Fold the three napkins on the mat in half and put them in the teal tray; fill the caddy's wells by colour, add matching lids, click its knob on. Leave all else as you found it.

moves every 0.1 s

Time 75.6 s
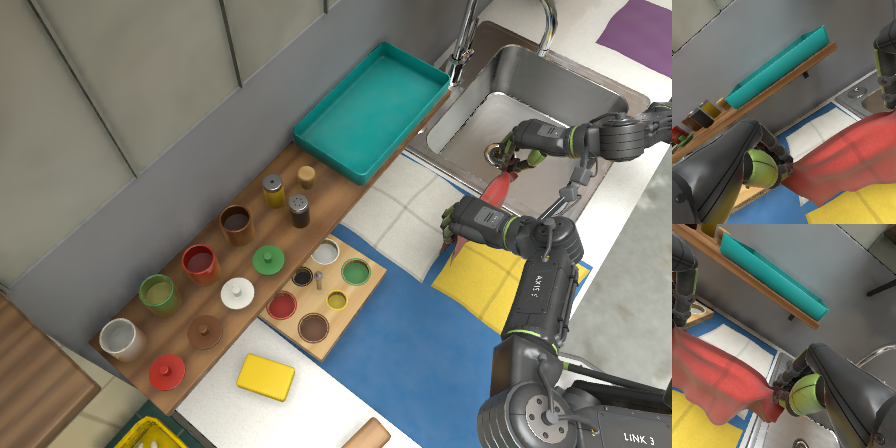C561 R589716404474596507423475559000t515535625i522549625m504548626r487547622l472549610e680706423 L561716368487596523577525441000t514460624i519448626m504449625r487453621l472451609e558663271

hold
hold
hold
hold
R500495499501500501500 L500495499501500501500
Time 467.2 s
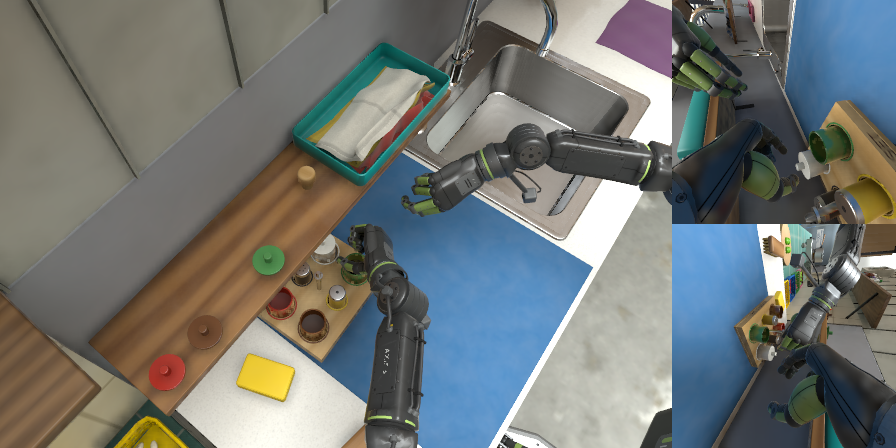C561 R542716388439566544441500419043t515518625i524575625m506576625r490540566l479539560e657683370 L508731362430562535455500411020t515477624i515429625m507457574r490460566l478460559e521688248

L512487479
L509486480
L506486482
L503491488
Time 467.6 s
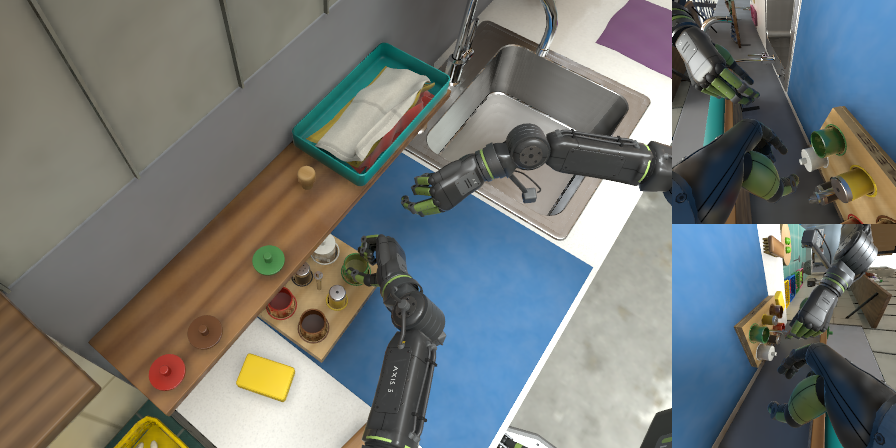C561 R542716387439566544441500419043t515518625i524575625m506576625r490540566l479539560e657683370 L513724353430562535455500411020t515477624i515429625m507457574r490460566l478460559e517685242

hold
hold
hold
hold
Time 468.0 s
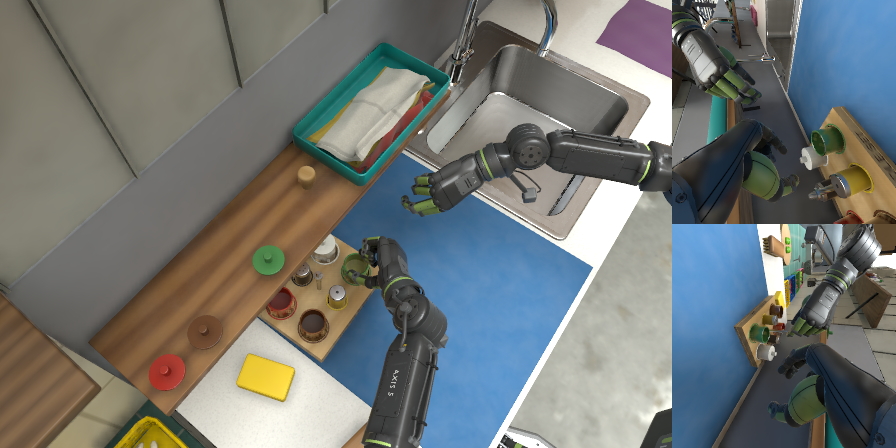C561 R542716388439566544441500419043t515518625i524575625m506576625r490540566l479539560e657683370 L513724352430563535455500410020t515477624i515429625m507457574r490460566l478460559e517685241

hold
L500499498
L499499499
hold
hold
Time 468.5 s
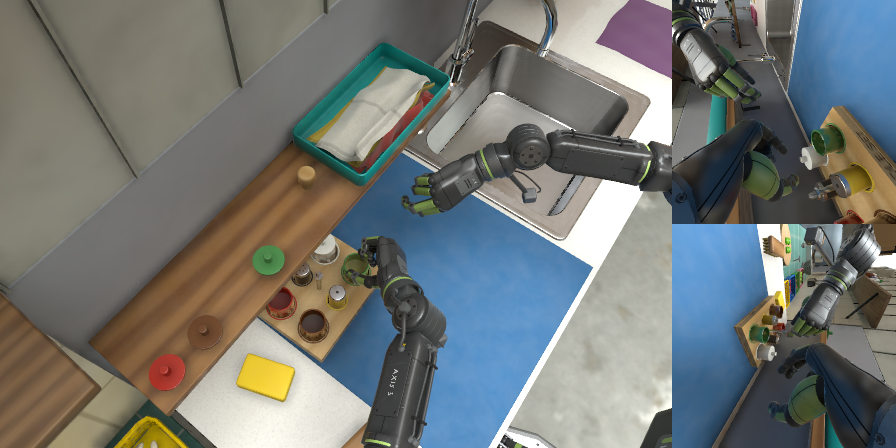C561 R542716388439566544441500419043t515518625i524575625m506576625r490540566l479539560e657683370 L513724353430563535455500410020t515477624i515429625m507457574r490460566l478460559e517685241

hold
L498491491
L495484482500499500500
L491480476500497500500
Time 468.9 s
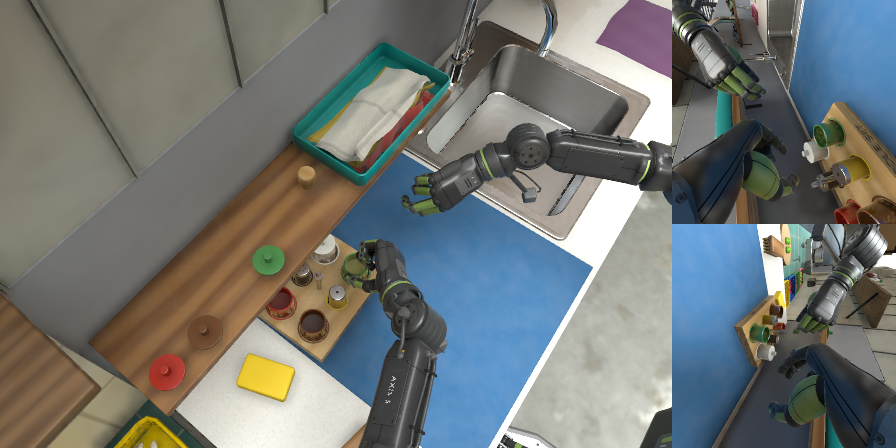C561 R542716388439566544441500419043t515518625i524575625m506576625r490540566l479539560e657683370 L511720348430562534456500410020t515477624i515429625m507457574r490460566l478460559e515683238

L487479474500496500500
L484477472501495500500e492486477
L482478470500495500500
L481479470500495500500
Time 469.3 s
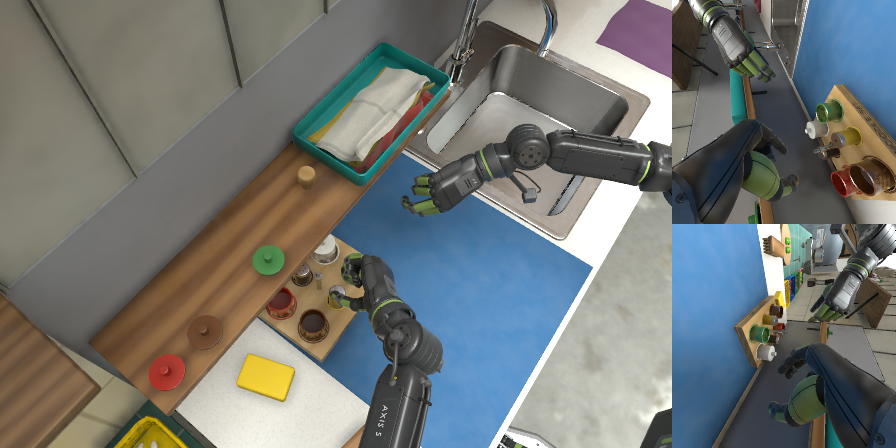C561 R542716387439566544441500419043t515518625i524575625m506576625r490540566l479539560e657683370 L504710336427562529463500407020t515477624i515429625m507457574r490460566l478460559e511678227

L480479470500496500500
L480480470500497500500
L479482471500497500500
L479483473
